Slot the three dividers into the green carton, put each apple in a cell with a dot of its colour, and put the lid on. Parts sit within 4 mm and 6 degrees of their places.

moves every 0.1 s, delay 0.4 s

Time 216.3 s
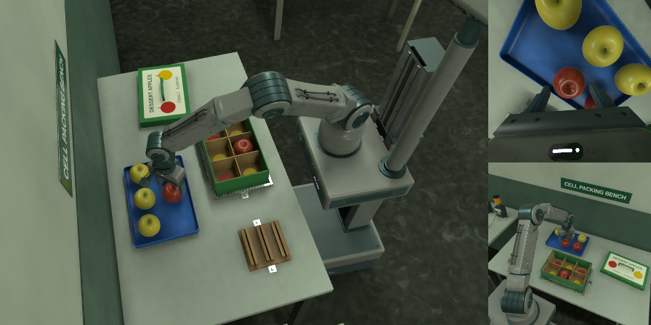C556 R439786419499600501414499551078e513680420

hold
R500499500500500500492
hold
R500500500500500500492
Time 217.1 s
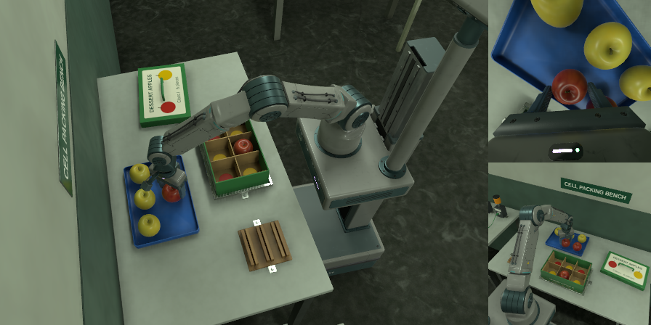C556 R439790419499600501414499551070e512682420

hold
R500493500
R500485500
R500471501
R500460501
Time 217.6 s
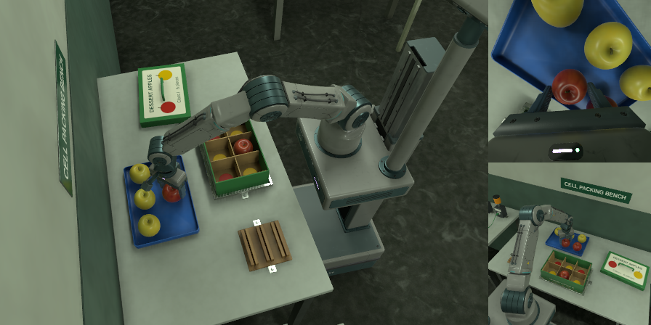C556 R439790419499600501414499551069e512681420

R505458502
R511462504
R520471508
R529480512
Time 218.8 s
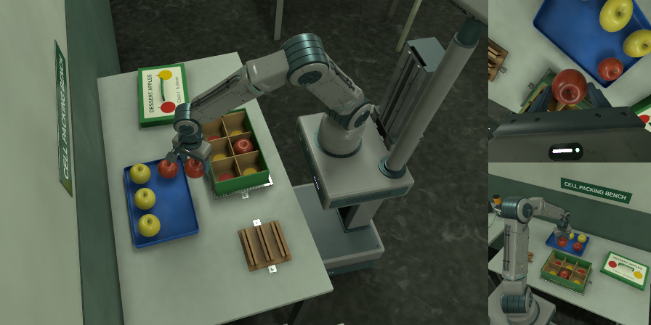C556 R465765429499600500414499550069e539654430

R509499504
hold
R500500500
hold
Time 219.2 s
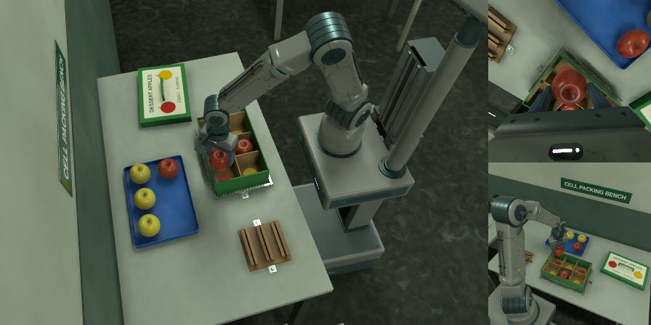C556 R481765434499600500414499550069e548648435

hold
hold
R500504500
R500509499
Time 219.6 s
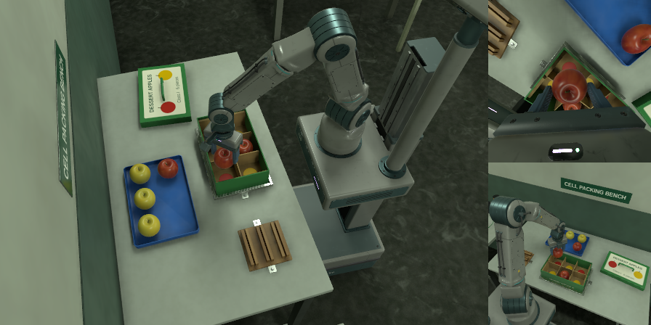C556 R483765435500600500413500550069e549648436

R500516499
R500521499
R500525500500500501500
R500527500
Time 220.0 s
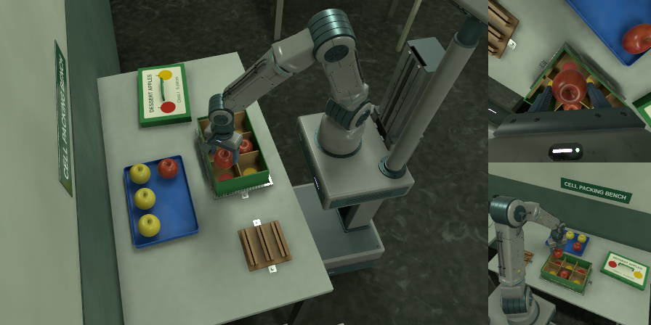C556 R483767435500600500413499550069e548648435

R500527500
R500526500
R500521500
R500516500
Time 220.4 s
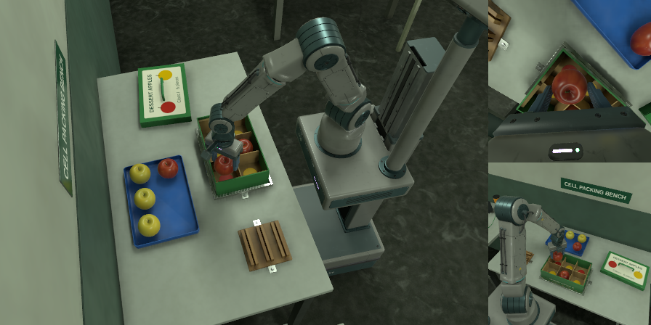C556 R483776435499600500413499549069e543651432

R500510500
R500506500
hold
R500501501500500500510
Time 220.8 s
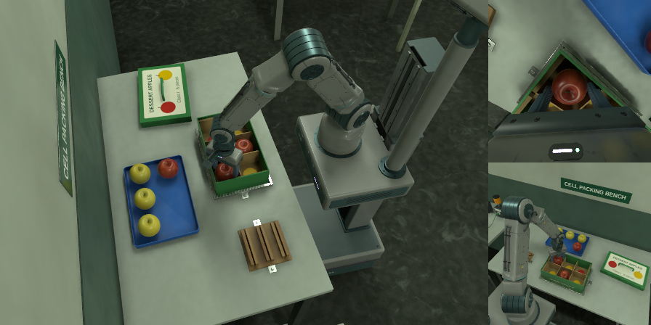C556 R483787435499600500413499549069e535656430

R500500501500500500503
R500500500
hold
hold
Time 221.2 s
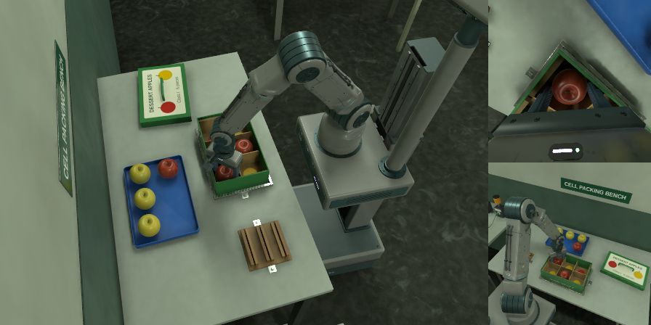C556 R483789435499600500413499549069e533658429

hold
hold
hold
hold
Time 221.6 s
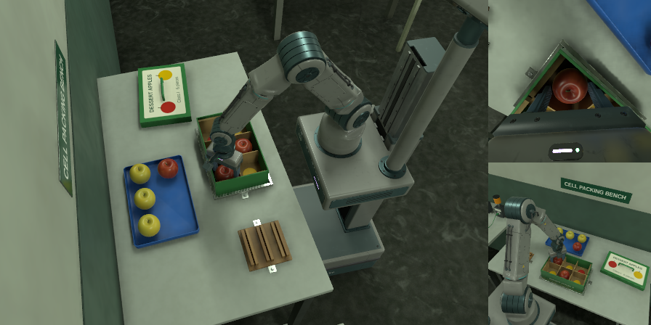C556 R483789435499600500413499549072e533658429

hold
hold
R501494500
R501487500
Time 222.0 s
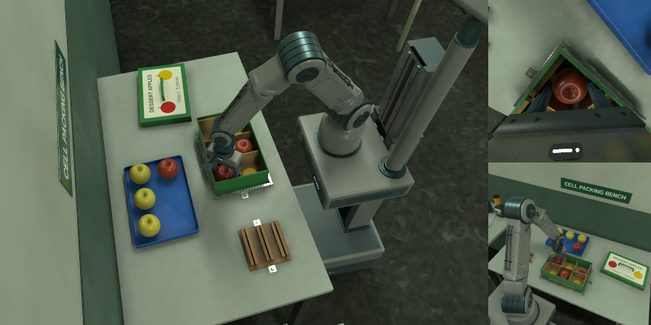C556 R483789435499600500413499549072e533658429

R500477500
R499469500
R496466497
R492468494
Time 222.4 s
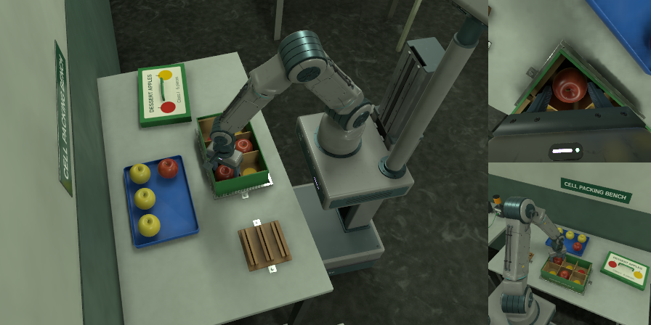C556 R483788435499600500413499549072e533657429

R484477488
R477487481500500500506
R469496475
R464502471e476519484
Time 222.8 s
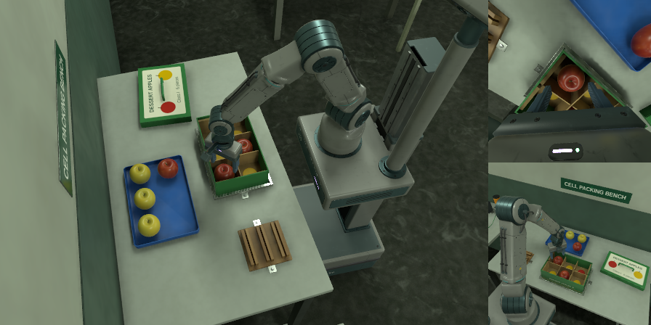C556 R482774434499600500413499549072e542652432

R461505470500501500500
R460505470500501500500
R461505469
R461505469
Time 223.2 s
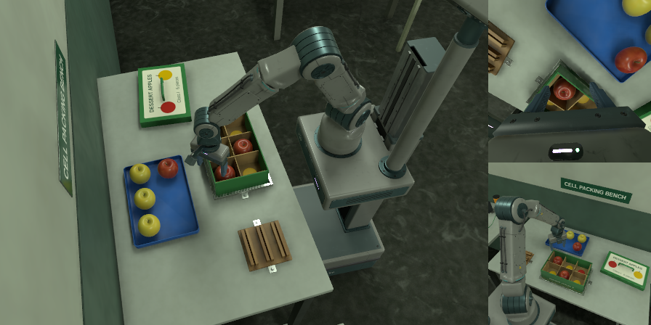C556 R471769425499600501413499550078e540654428

R461505469
R461505469
R461505469
R461505470
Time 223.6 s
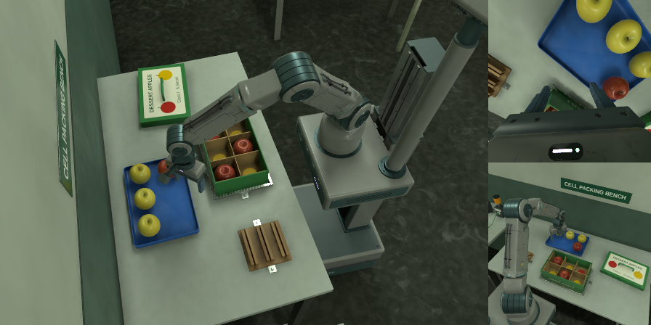C556 R453772412499600501414499550078e529664420

R463505471
R466504474500501501500
R475502481
R484501488
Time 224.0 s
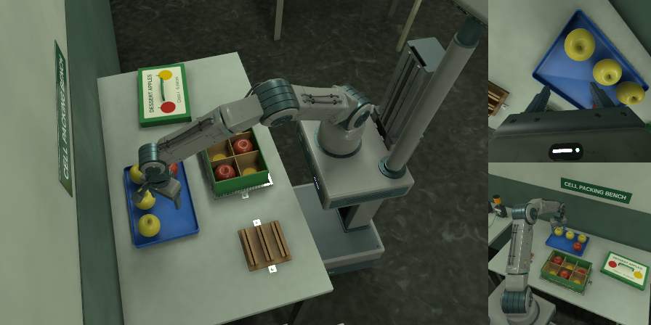C556 R435774399499600501414499550078e517679414

R492500494
hold
hold
hold
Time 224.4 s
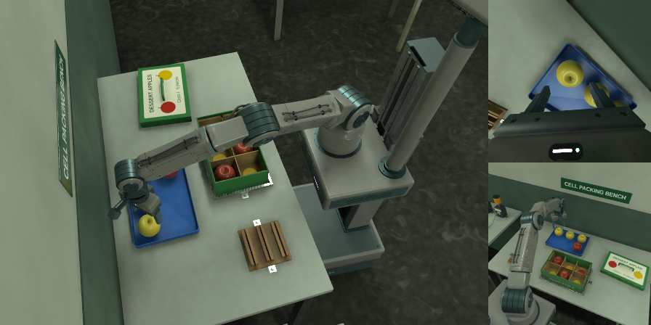C556 R423775390499600502414498551078e507697412

R500507499
R500514499
R500520499
R500521499499500499500
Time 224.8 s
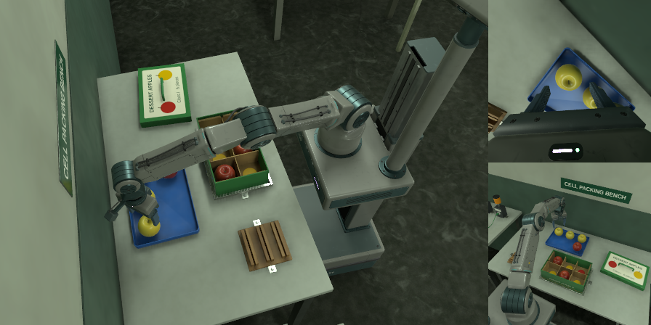C556 R421775389498600501414498551078e505700412

R500520499
R500518500500500500500
R501512501
R500507500
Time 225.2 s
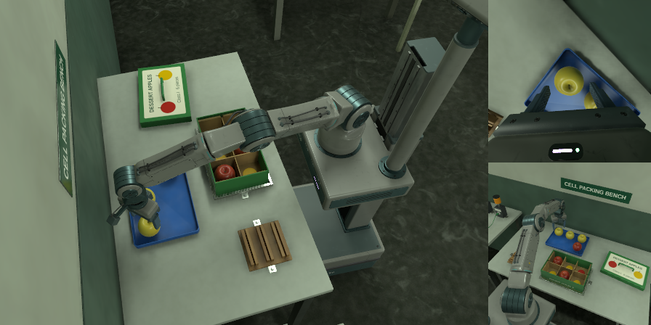C556 R421783388499600501414499551078e504704412

R500503500
hold
hold
R500500500500500500492
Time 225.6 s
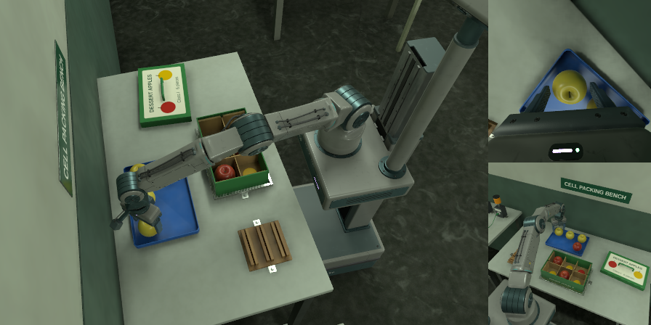C556 R422789388499600501414499551078e503706411

hold
R500500501500500500492
hold
R500500500500500500492
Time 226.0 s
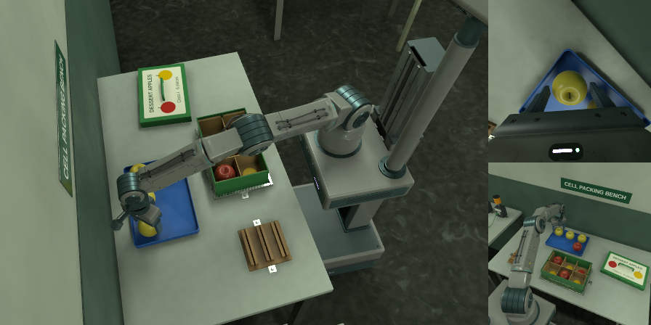C556 R422789388499600501414499551078e503706411

hold
hold
R500493500
R500484500
R500469500
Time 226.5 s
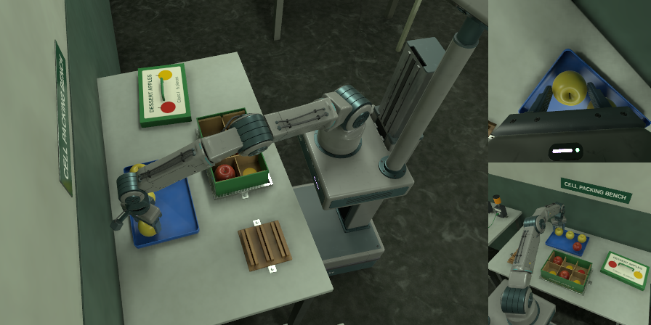C556 R422789388499600501414499551069e503707411

R501458501
R505457504
R511462508
R520472513
R529481519
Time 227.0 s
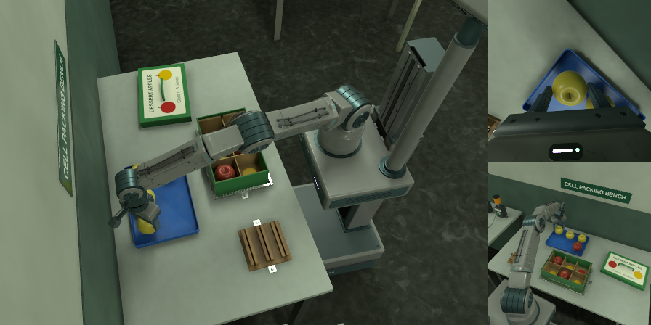C556 R421783388499600501414499551069e504703412

R538490525
R544496529
R546499531
R546500531
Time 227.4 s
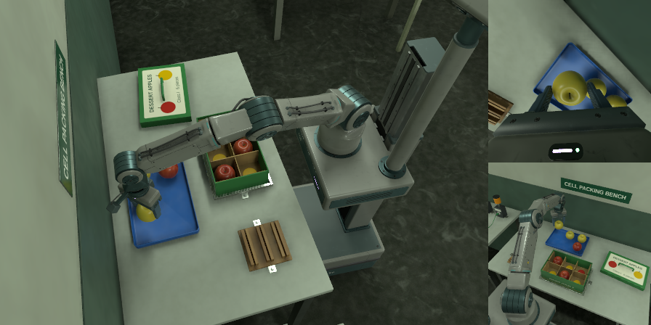C556 R426767391499600501414499551069e510690413

R546500530
R546500530500499499500
R545500530
R545500531
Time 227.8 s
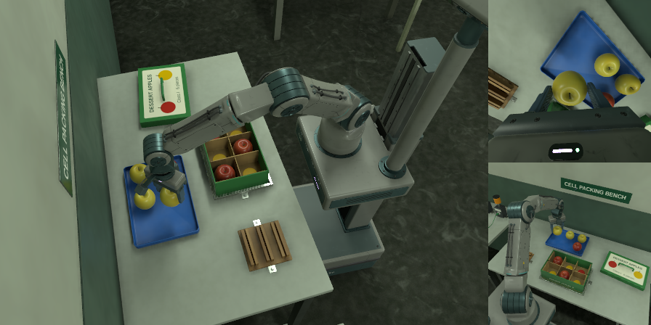C556 R447764404499600500414499551069e528666418

R546500531
R546499530
R545499530501500500500
R544500530
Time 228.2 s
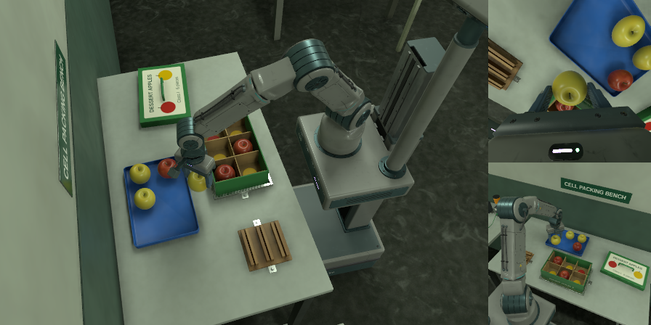C556 R465765415499600500413499550069e538657424

R543500529
R540499527
R530499520
R519500512500499499500
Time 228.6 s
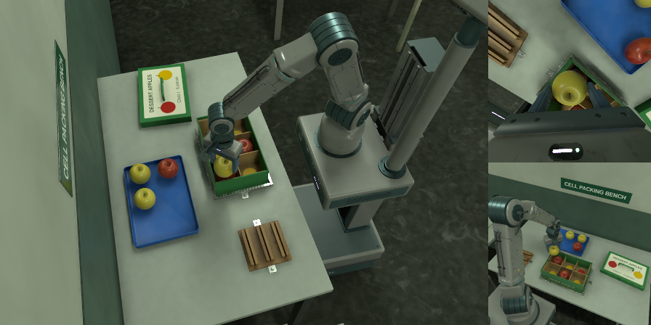C556 R485765428499600500413499550069e551647434

R508500506
hold
R500499500
hold
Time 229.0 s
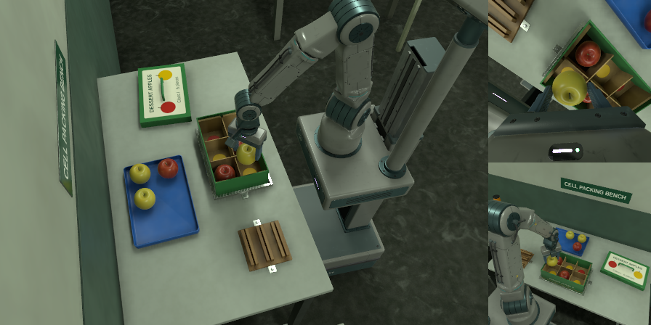C556 R503765439499600500413499550069e564642446

hold
hold
R500504500
R499509500
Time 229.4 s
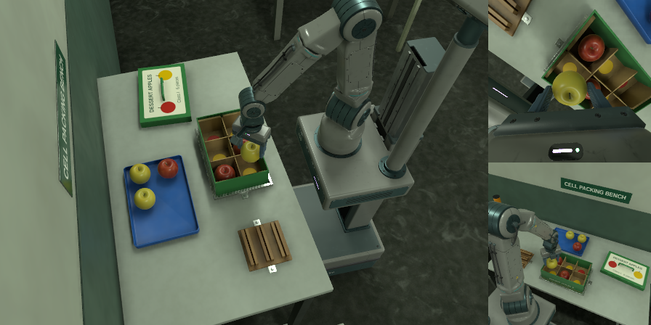C556 R505765440500600500413500549069e564641447

R499516500
R499522500500501501500
R499526500
R500527500500500500500
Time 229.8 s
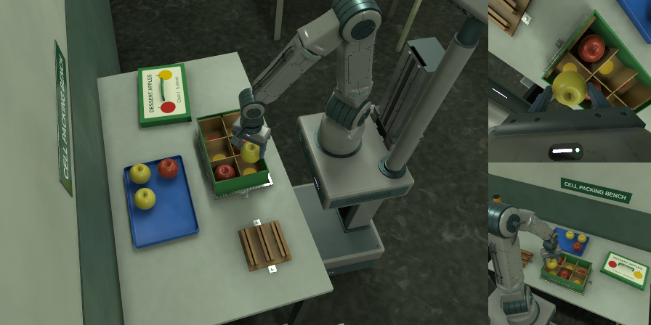C556 R505766440500600500413500549069e563642446

R500527501
R500525501
R500521500
R500517500
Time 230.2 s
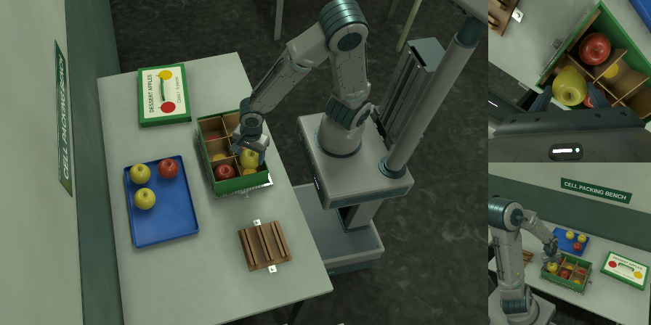C556 R504776440499600500413499550069e556644440

R500511500
R500506500
hold
R501500500500500500510
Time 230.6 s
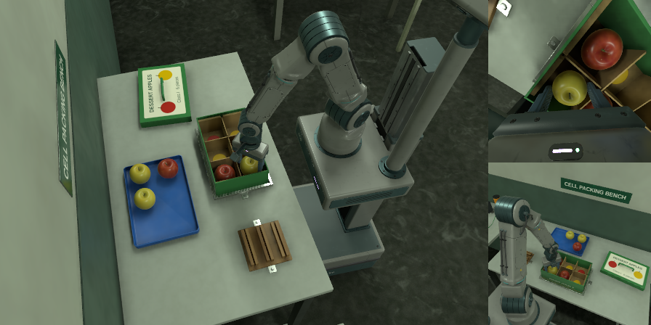C556 R504787440499600500413499550069e545649436

R500500500500500500503
hold
hold
hold
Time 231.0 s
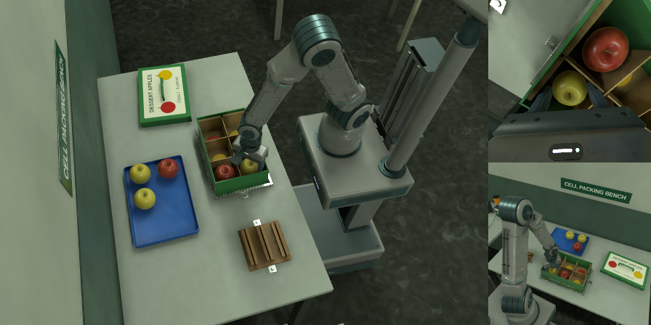C556 R504790440499600500413499550070e541651435

hold
hold
hold
hold
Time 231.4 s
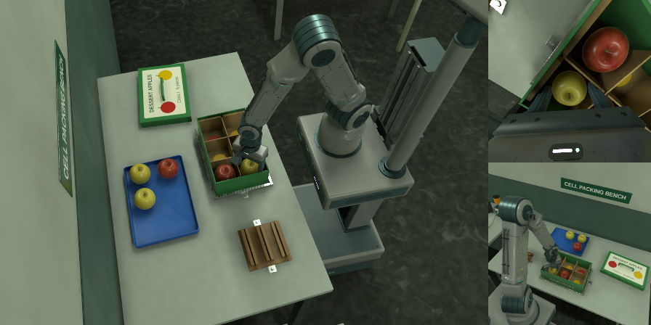C556 R504790440499600500413499550072e541651435

R500494501
R500486501
R501475500
R500467500
R495466498
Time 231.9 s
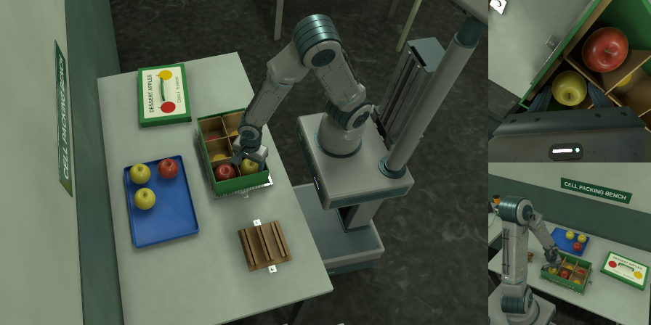C556 R504789440499600500413499550072e542651435

R488469496
R477478492
R468488489500500500506
R459497486
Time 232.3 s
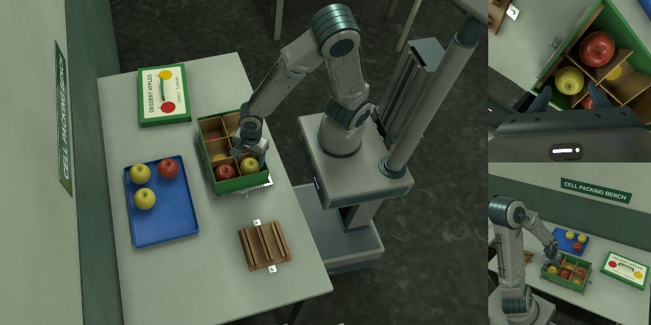C556 R504778440499600500413499550072e551646438

R453502485
R451504484
R451505484
R451504484
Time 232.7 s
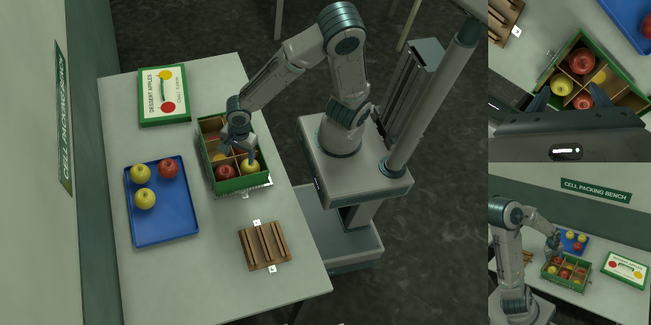C556 R492769437499600500413499550078e554645438

R451504484
R451504483500501501500
R451504484
R451504484
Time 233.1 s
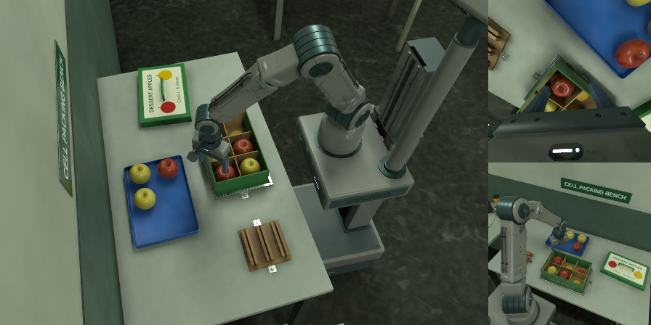C556 R471771430499600501413499550078e540654430

R451504484
R451505484
R451504484
R453504485
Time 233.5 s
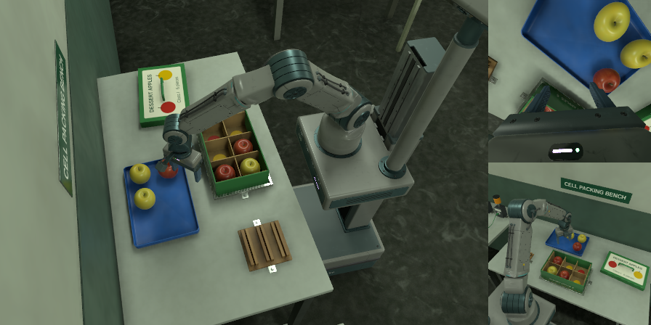C556 R449772424499600501414499551078e526665423

R457503486
R468502489
R480501493
R491500497
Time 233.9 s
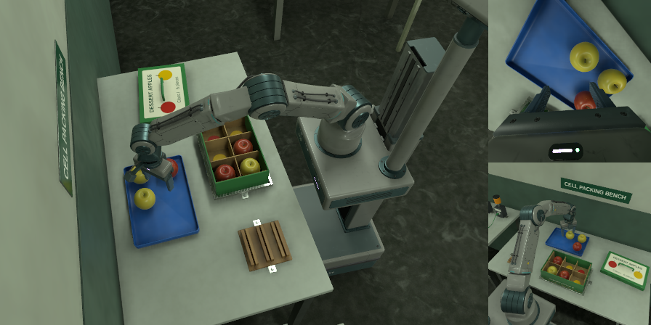C556 R425774416499600501414499551078e508686421

hold
hold
hold
R500507499
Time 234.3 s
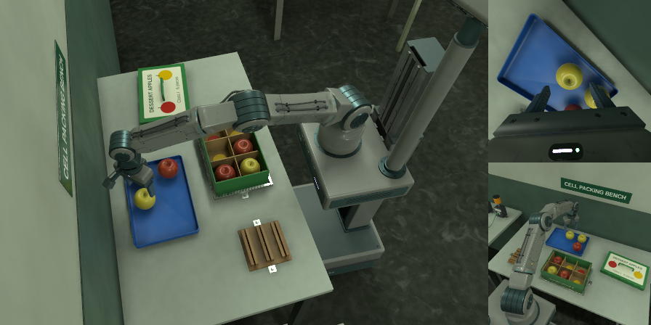C556 R416775413499600501414499551078e502697423

R500515499
R500520499
R500522499
R500520500
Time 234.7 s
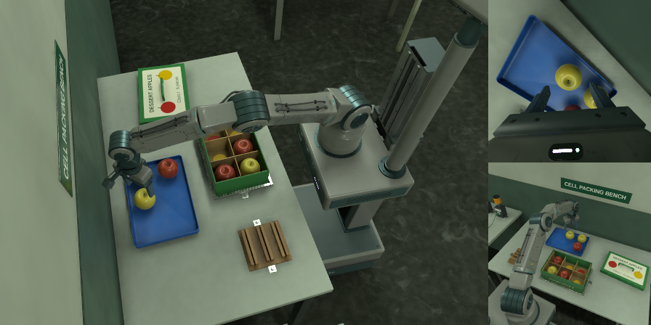C556 R416775413498600501414498551078e502697423

R500517500
R500512500
R500507500
R500503500
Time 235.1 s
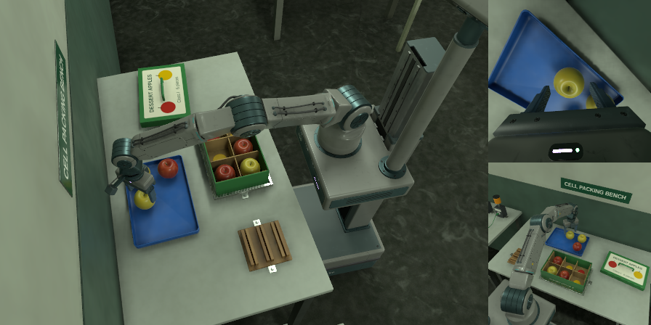C556 R416785413499600501414498551078e500701422

hold
R500500500500500500492
hold
R500500501500500500492
